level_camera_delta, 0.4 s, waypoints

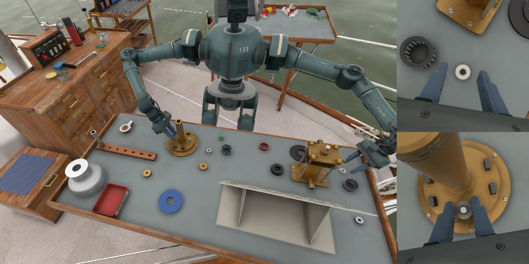R -167 777 675, 48 87 -13, -26 0 -97, 24. L 612 786 472, -50 87 -4, -8 0 100, 44. Base. Camera 1724, -4 75 66, 100 5 0

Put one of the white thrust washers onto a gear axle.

R500510500500500500492 L500500500 B500500500
